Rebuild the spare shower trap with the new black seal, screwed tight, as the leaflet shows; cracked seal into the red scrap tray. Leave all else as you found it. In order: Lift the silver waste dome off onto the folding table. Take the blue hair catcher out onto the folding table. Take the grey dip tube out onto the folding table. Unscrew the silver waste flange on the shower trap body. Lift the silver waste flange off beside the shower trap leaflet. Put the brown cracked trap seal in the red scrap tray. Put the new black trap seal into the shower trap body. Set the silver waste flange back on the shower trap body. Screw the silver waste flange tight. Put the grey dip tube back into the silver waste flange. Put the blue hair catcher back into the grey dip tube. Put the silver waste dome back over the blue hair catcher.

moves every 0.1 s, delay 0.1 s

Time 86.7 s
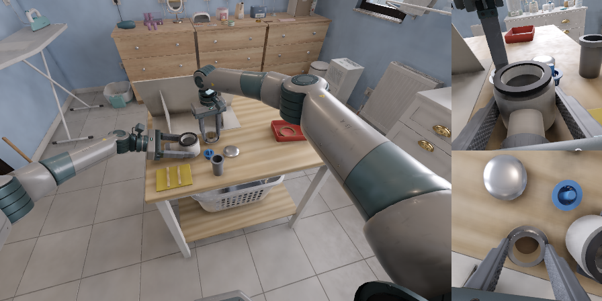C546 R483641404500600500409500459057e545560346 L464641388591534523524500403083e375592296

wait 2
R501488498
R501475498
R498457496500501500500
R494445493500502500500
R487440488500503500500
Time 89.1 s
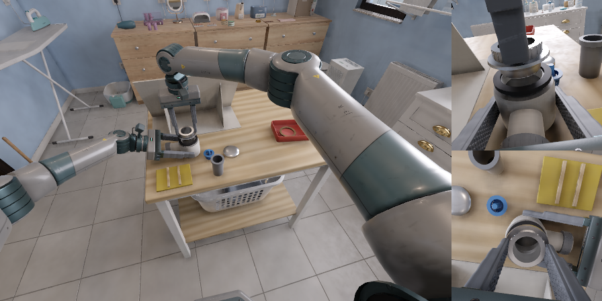C546 R461621387500600499403500475057e535548345 L464641388591534523524500403083e375592296

R501510499
R501509499
hold
hold
hold
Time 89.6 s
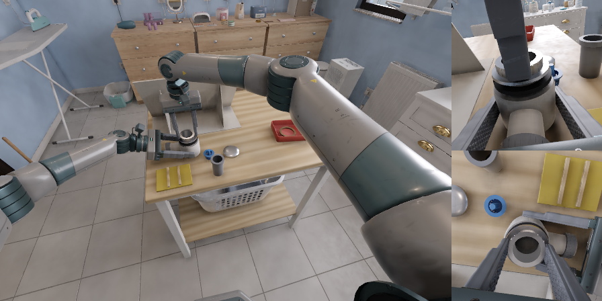C546 R461625387500600500403500475057e535550345 L464641388591534523524500403083e375592296

R501500499
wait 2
R501500499500523500500
R501500499500546500500
R501500499501566500500
R501500499501574500500
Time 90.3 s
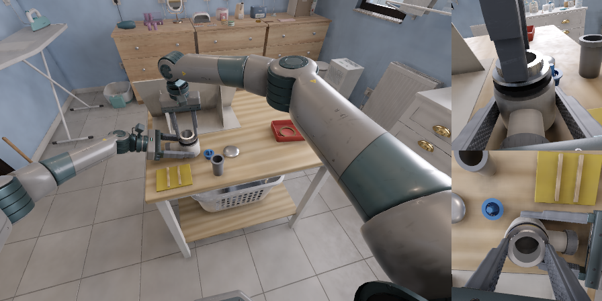C546 R461625387500600500400500501057e535550345 L464641388591534523524500403083e375592296

R501500499501576500500
R501500499500577500500
R501500499500577501500
R501500499500578501500
R501500499501578501500
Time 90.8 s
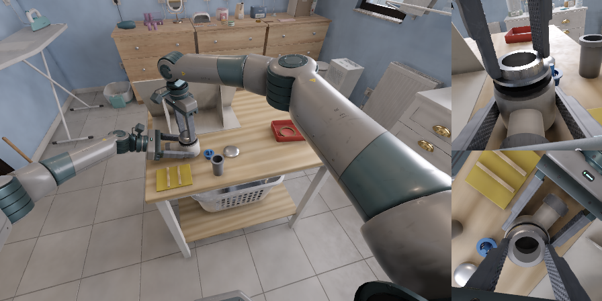C546 R461625387500600500448500586057e535549345 L464641388591534523524500403083e375592296

R501500499501578500500e495496499
R501500499501577500500
R501500499501577500500
R501500499501577500500
R501500500501578500500
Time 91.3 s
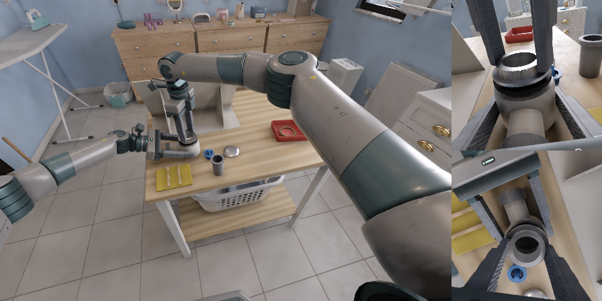C546 R461625387500600500547500588057e535547345 L464641388591533523524500403083e375592296

R501500500501578500500
R502500500501578500500
R502500499501577500500
R502500499501577500500
R502500499501577500500
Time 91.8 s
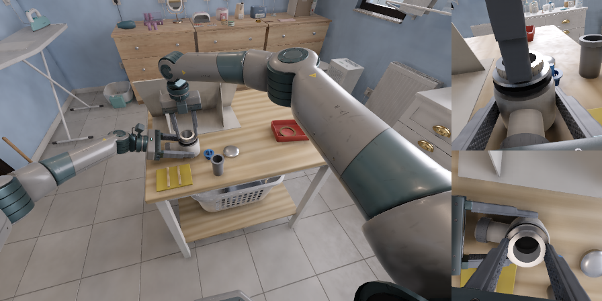C546 R461625387500600500600500504057e535545345 L464641388591534523524500403083e375592296

R501500499500578500500
R501500500500578500500
R501500500500578500500
R501500500500578500500e493495498
R501500499500574500500
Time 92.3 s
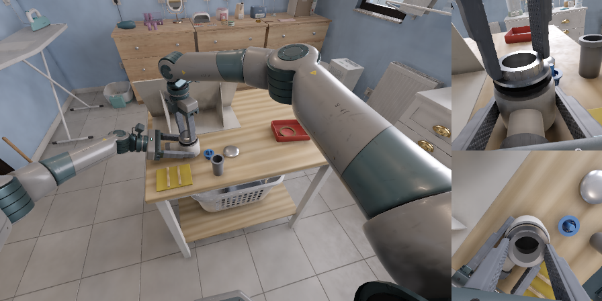C546 R461625387500600500554500416057e534543345 L464641388591534523524500403083e375592296

R501500499500554500500
R501500499500532500500
hold
hold
hold
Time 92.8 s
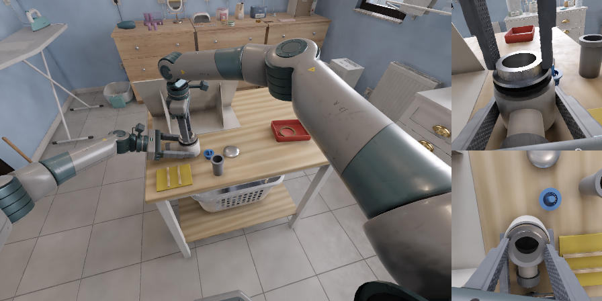C546 R461625387500600500499500400057e533542345 L464641388591534523524500403083e375592296

hold
R501500499500499500511
hold
hold
hold
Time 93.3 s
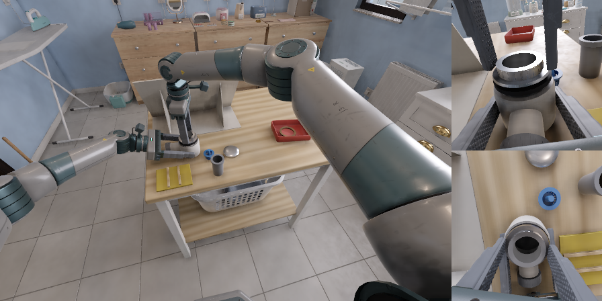C546 R461626387500600500499500400068e533542345 L464641388591534523524500403083e375592296

R501499499500496500500
R501499499500477500500
R501499499500455500500
R502499499500436500500
R502499499500427500500
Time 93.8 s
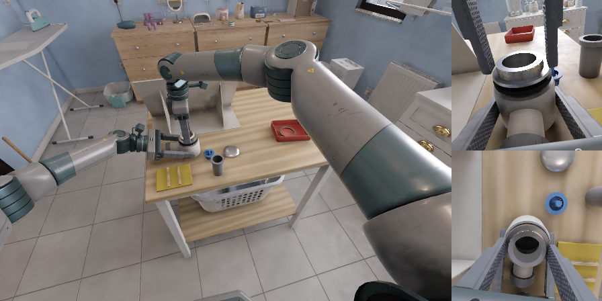C546 R461626387500600500534500406068e533543345 L464641388591534523524500403083e375592296

R502499499500423500500
R501499499500422500500
R501499499500422500500
R501499499500422500500
R501499499500422500500
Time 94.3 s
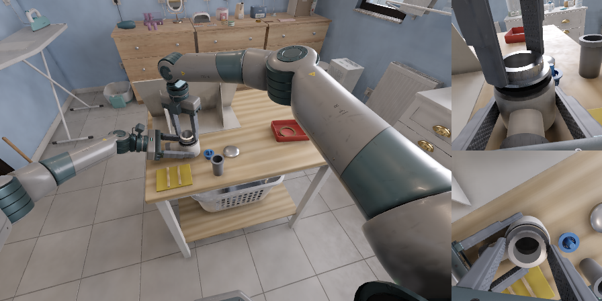C546 R461626387500600500598500481068e534545345 L464641388591534523524500403083e375592296

R502499499500422500500
R502499499500422500500
R501499499499422500500
R501499499499422500500
R501499499500422500500
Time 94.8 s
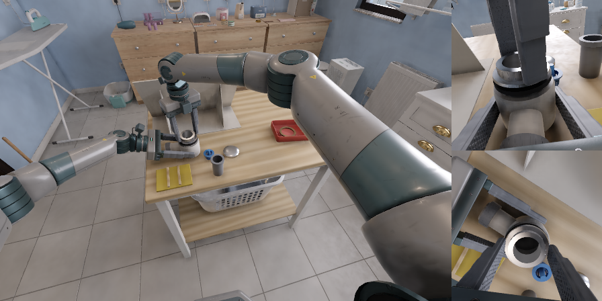C546 R461626387500600500566500576068e535547345 L464641388591534523524500403083e375592296

R501499499500422500500
R501498499500422500500
R501499499500422500500
R501499499500422500500
R501499499500422500500
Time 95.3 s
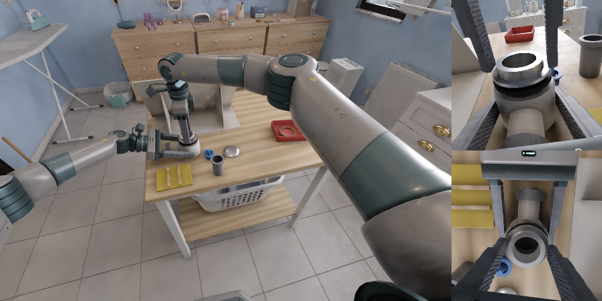C546 R461626387500600500468500595068e535549345 L464641388591534523524500403083e375592296

R501499499499423500500
R501499499499423500500
R502499499500422500500
R502499499500422500500
R502499499500426500500
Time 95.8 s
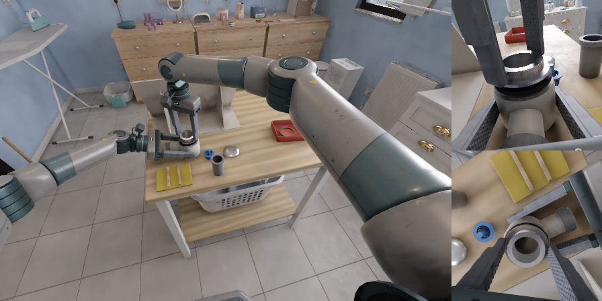C546 R461626387500600500402500520068e536550345 L464641388591534523524500403083e375592296

R501499499500445500500
hold
R501499499500486500500
R501499499
hold
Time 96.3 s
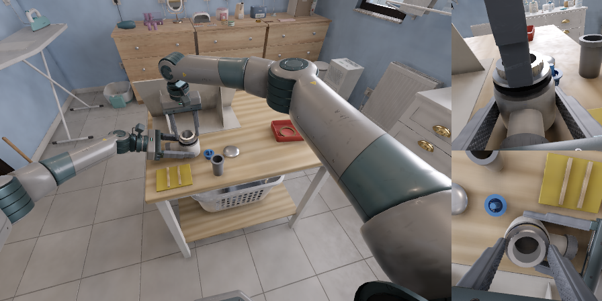C546 R461626387500600500404500472068e535551345 L464641388591534523524500403083e375592296

R501499499500500500460
R501499499500500500460
R501499499500500500460
R501499499500500500490
R501499499500500500490
R501499499500500500490
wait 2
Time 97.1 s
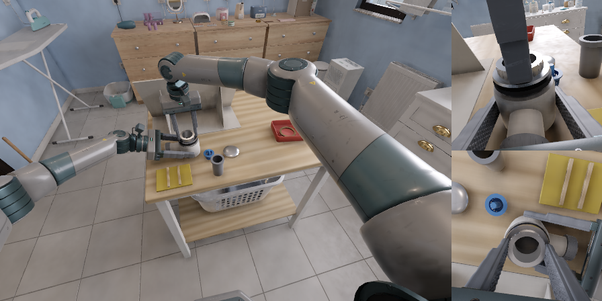C546 R461626387500600499404500472056e535551345 L464641388591534523524500403083e375592296

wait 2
R501499499501523500500
R501499499501547500500
R501499499501567500500e497497499 Le503501502
R501499499500574500500
R501499499501576500500
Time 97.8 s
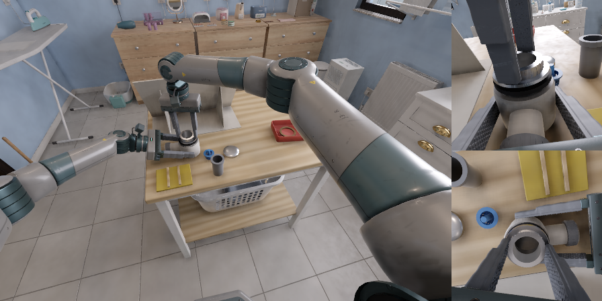C546 R461626387500600500404500528056e535550345 L464641388592533523524500403083e375592296

R501499499501577500500
R501499499501578500500
R501499499501578501500
R501499499500578501500
R501499499500578501500
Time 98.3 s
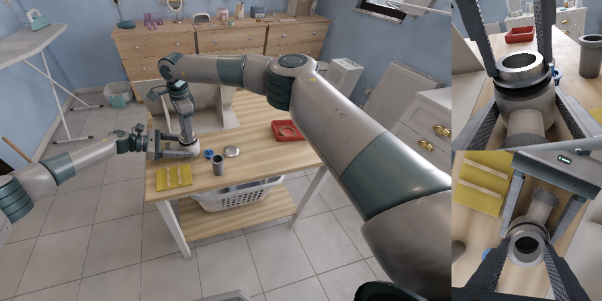C546 R461625387500600500475500597056e535549345 L464641388591533523524500403083e375592296

R501499499500578500500
R501499499501578500500
R501499499501578500500e495495499
R501499499501578500500
R501499499501578500500
